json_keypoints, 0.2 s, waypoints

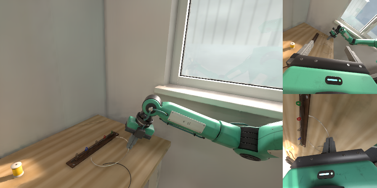R 657 -315 42, 33 21 -92, -71 -59 -39, 1. L 688 131 262, 5 -99 -16, -93 -10 34, 110. Camera 337 89 435, 54 -79 -30, -82 -58 5
{"right": {"points": [617.2, -339.8, 152.0, 664.4, -308.8, 45.6, 649.7, -321.1, 37.5]}, "left": {"points": [682.1, 249.8, 280.4, 627.4, 124.8, 284.1, 748.8, 138.0, 239.5]}}

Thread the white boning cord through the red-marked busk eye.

{"right": {"points": [632.4, -320.1, 147.4, 681.7, -292.2, 41.2, 668.5, -305.1, 33.5]}, "left": {"points": [681.9, 249.8, 280.5, 627.2, 124.8, 284.2, 748.7, 137.9, 239.7]}}
